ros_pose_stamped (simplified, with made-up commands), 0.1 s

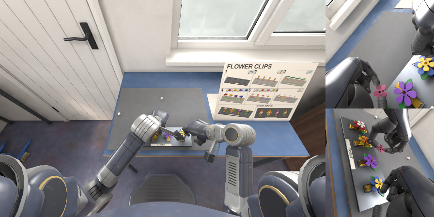R 318 -134 59, 0 0 -100, 68 74 0, 13, tips 17 27 106, 17 67 108, 7 44 74, -10 40 65, -22 41 58. L 377 0 57, 1 0 -100, -94 35 -1, 13, tips 17 -27 107, 18 -65 108, 7 -45 63, -10 -42 56, -22 -42 51. Base. Head 0 56. Camera 102 0 628, 56 0 -83, 0 -100 0
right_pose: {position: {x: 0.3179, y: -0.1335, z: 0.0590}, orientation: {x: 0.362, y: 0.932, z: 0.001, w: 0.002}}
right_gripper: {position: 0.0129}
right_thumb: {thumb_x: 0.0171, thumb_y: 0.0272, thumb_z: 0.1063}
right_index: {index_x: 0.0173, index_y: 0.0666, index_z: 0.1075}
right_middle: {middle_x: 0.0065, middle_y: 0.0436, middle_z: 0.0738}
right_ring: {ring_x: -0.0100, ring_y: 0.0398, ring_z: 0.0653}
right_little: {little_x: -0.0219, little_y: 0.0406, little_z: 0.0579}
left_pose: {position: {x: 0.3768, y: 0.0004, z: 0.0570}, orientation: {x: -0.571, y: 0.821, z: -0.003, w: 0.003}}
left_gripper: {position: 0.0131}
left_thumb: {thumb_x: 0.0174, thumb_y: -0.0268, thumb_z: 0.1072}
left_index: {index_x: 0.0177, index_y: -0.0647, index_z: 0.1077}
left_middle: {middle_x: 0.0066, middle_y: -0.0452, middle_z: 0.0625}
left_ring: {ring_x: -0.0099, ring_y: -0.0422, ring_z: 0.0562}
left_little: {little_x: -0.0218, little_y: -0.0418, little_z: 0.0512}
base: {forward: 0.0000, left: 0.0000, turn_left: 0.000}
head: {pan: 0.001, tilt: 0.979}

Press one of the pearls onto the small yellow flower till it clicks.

right_pose: {position: {x: 0.3064, y: -0.1960, z: 0.0549}, orientation: {x: 0.395, y: 0.919, z: 0.001, w: -0.001}}
right_gripper: {position: 0.0132}
right_thumb: {thumb_x: 0.0166, thumb_y: 0.0266, thumb_z: 0.1068}
right_index: {index_x: 0.0169, index_y: 0.0663, index_z: 0.1074}
right_middle: {middle_x: 0.0065, middle_y: 0.0439, middle_z: 0.0735}
right_ring: {ring_x: -0.0100, ring_y: 0.0399, ring_z: 0.0660}
right_little: {little_x: -0.0218, little_y: 0.0402, little_z: 0.0584}
left_pose: {position: {x: 0.3557, y: -0.0229, z: 0.0531}, orientation: {x: -0.584, y: 0.812, z: 0.000, w: -0.001}}
left_gripper: {position: 0.0000}
left_thumb: {thumb_x: 0.0171, thumb_y: -0.0301, thumb_z: 0.1052}
left_index: {index_x: 0.0185, index_y: -0.0600, index_z: 0.1057}
left_middle: {middle_x: 0.0066, middle_y: -0.0444, middle_z: 0.0630}
left_ring: {ring_x: -0.0104, ring_y: -0.0417, ring_z: 0.0568}
left_little: {little_x: -0.0214, little_y: -0.0418, little_z: 0.0511}
head: {pan: 0.002, tilt: 0.978}
